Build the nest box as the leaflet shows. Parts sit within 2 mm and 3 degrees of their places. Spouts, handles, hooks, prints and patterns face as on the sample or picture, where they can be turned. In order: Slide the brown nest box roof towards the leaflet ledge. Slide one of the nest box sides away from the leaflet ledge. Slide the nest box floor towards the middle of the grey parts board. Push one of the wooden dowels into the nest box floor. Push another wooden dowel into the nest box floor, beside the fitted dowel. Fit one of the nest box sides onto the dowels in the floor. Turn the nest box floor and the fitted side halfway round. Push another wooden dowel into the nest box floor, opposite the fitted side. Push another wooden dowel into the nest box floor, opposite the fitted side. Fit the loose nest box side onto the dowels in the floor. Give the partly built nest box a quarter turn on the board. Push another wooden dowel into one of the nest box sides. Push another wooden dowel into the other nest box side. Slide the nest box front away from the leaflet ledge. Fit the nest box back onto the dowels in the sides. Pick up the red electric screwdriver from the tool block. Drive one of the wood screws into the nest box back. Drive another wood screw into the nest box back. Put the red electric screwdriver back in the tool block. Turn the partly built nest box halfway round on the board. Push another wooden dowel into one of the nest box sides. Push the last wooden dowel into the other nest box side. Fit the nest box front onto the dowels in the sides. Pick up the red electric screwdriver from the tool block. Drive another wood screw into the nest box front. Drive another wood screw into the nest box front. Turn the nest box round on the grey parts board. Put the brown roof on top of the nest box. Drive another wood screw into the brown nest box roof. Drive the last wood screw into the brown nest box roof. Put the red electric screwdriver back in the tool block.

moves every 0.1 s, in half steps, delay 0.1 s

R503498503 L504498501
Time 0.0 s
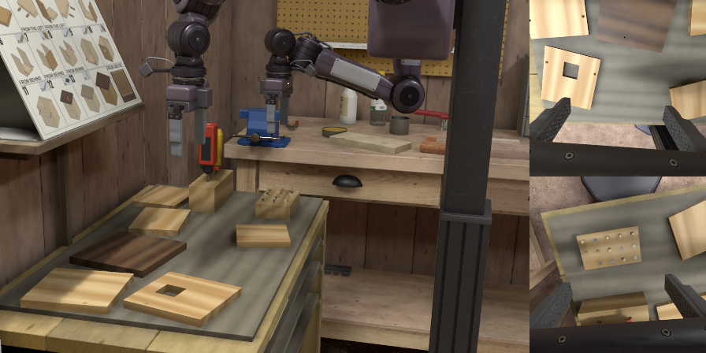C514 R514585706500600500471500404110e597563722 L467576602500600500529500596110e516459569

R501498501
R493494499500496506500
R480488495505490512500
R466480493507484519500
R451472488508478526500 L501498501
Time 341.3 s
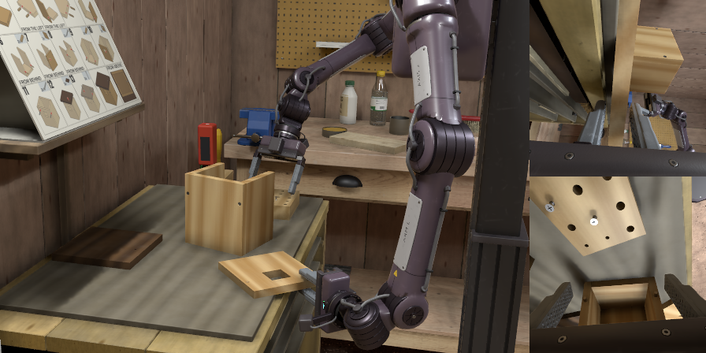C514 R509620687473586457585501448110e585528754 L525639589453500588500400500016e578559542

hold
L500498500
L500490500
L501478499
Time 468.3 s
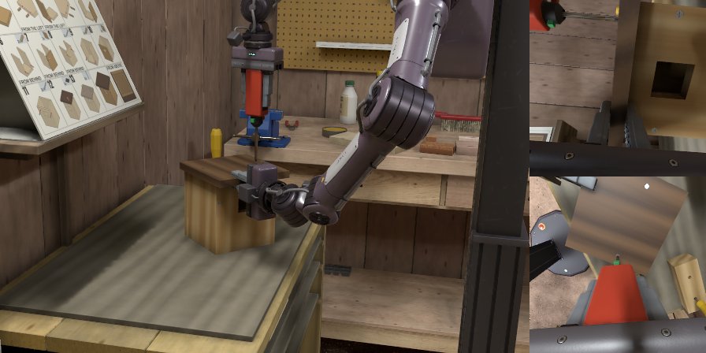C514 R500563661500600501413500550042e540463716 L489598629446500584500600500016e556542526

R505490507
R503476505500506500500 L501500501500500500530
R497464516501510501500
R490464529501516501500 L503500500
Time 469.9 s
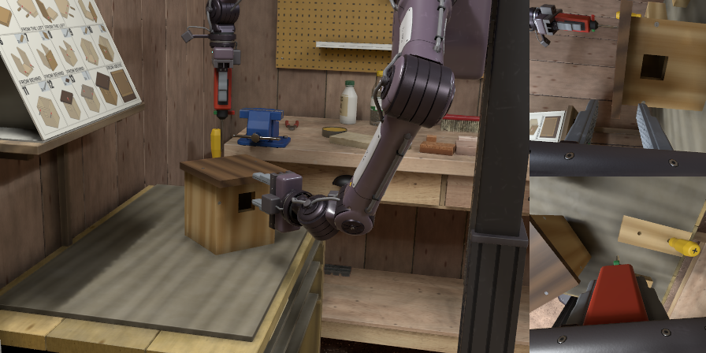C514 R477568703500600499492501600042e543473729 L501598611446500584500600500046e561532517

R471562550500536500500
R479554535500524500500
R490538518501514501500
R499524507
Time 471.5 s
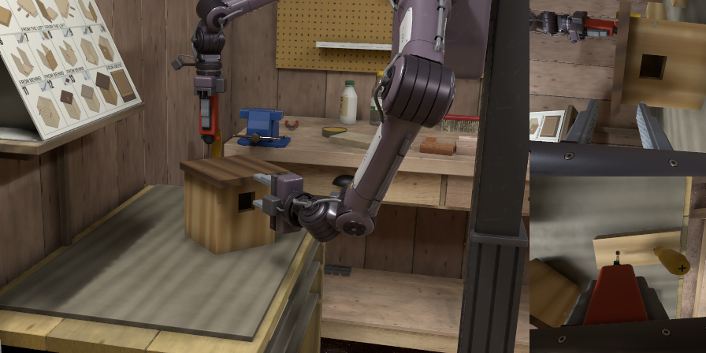C514 R469586715500600499522501598042e538487725 L501598610446500584500600500046e562532517

R503508500501500499500
R503516500
R501522501
R503528500
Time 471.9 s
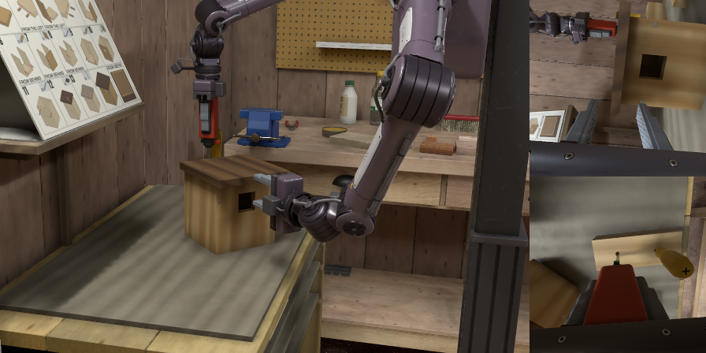C514 R468589715501600500522500598042e537489724 L501598610446500584500600500046e562532517

R504534501
R504542501
R504548501
R504544501
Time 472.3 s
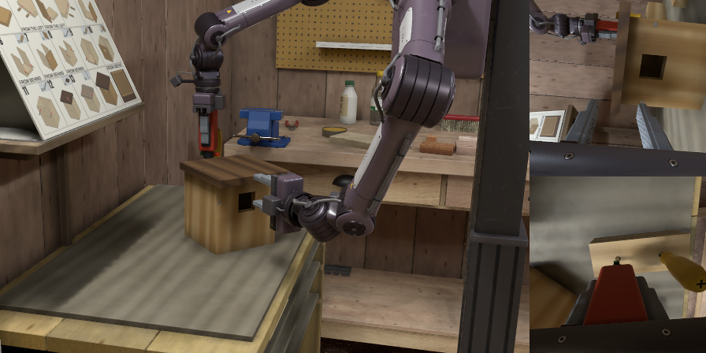C514 R468598715501600500522500598042e536494722 L501598610446500584500600500046e562532517

R504536501
R504522501
R504510501
R504502501
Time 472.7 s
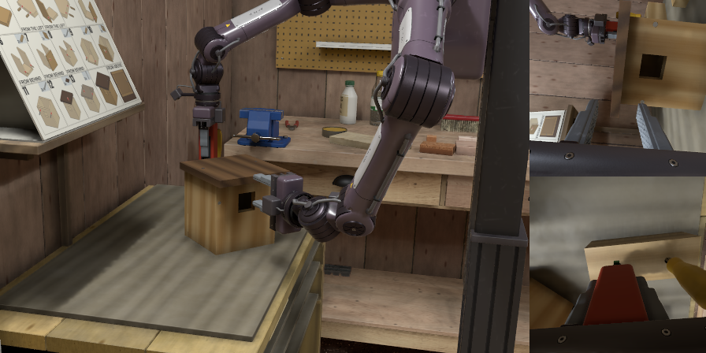C514 R468605715501600500522500598042e535500719 L501598610446500584500600500046e562532517

hold
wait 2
R504498501500500500528
hold
hold
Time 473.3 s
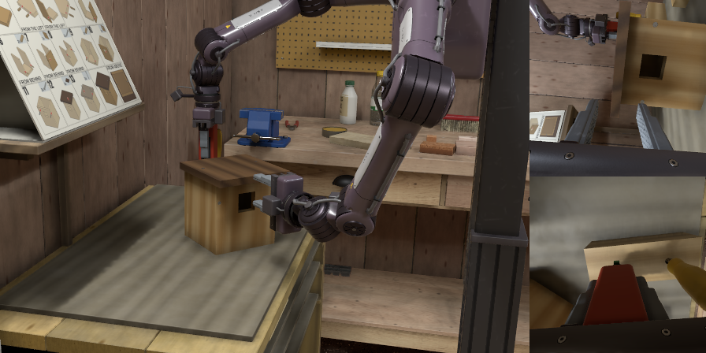C514 R468606715501600500522500598042e535501719 L501598610446500584500600500046e562532517

hold
hold
hold
R504492501
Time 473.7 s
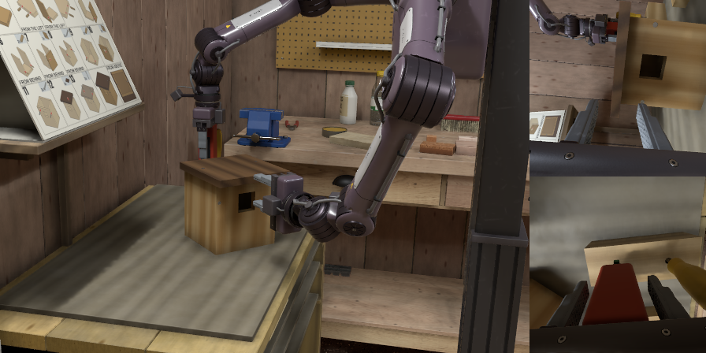C514 R468606715501600500522500598070e535501719 L501598610446500584500600500046e562532517

R504478501
R504456501
R506434500
R506418503
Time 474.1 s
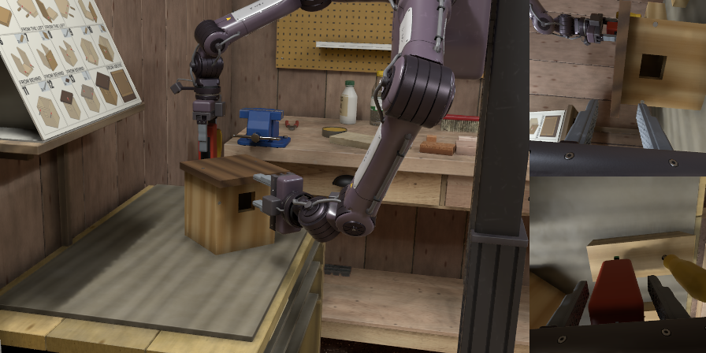C514 R468599715501600500522500598070e535497721 L501598610446500584500600500046e562532517

R506412503
R504412501
R504416501
R504430501
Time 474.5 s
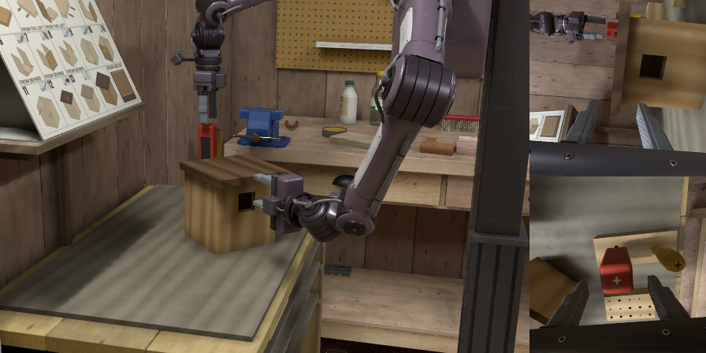C514 R469578715501600500522500598070e539483726 L501598610446500584500600500046e562532517

R504448501
R504470501
hold
hold
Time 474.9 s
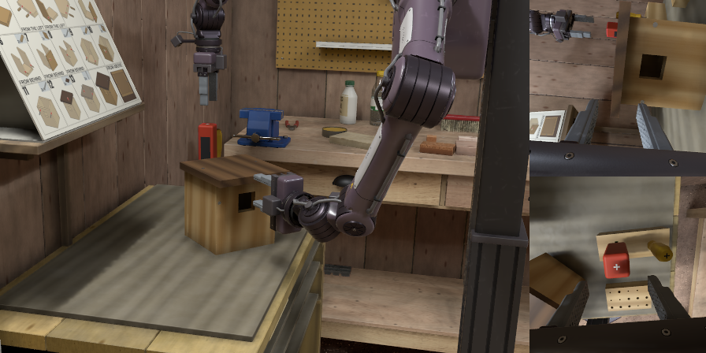C514 R469571715501600500522500598070e539480726 L501598610446500584500600500046e562532517

hold
hold
hold
R504498501
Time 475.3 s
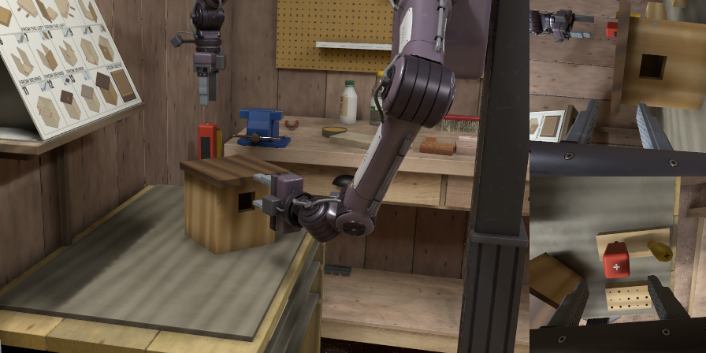C514 R469571715501600500522500598070e539480726 L501598610446500584500600500046e562532517

hold
hold
hold
hold
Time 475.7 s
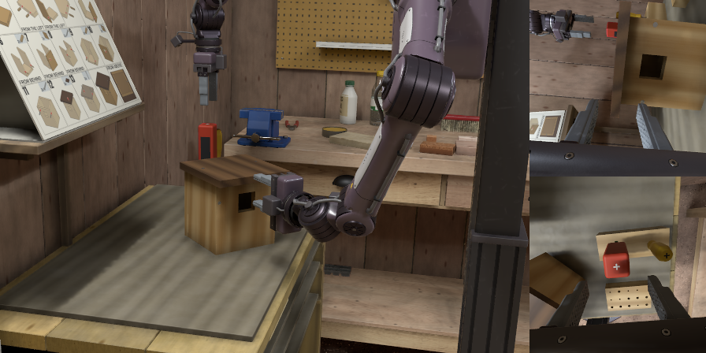C514 R469571715501600500522500598070e539480726 L501598610446500584500600500046e562532517

done
